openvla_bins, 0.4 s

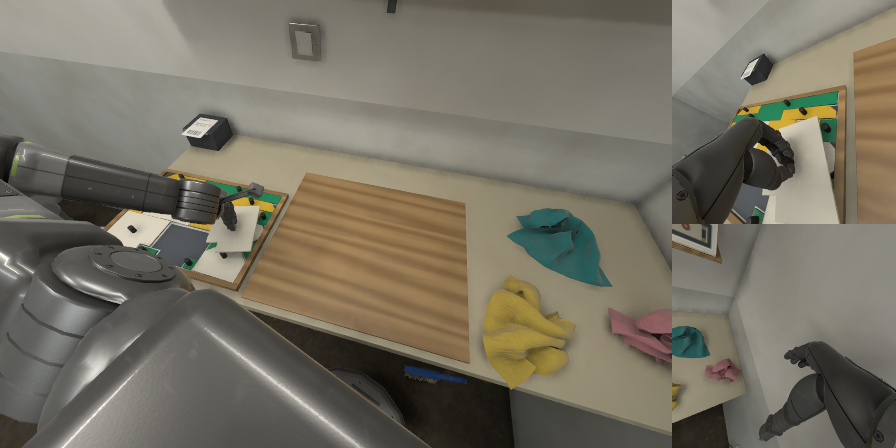R 583 9 -36, 0 61 79, 89 -36 27, 96, tips 15 -12 123, 21 106 124, 4 106 125, -13 107 122, -28 104 102. L -270 -1 670, -1 60 80, 39 74 -56, 5, tips 15 -36 124, 23 -56 125, 6 -56 126, -10 -43 56, -22 -42 51. Base. Head 33 52. Camera 601, 0 -61 -79

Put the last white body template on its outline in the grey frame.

128 128 128 128 128 128 255 128 128 128 128 128 128 128 128 128 128 128 128 128 128 128 84 134 124 129 66 49 0 127 128 128 128 128 128 128 128 128 128 128 128 128 128 128 128 128 128 128 128
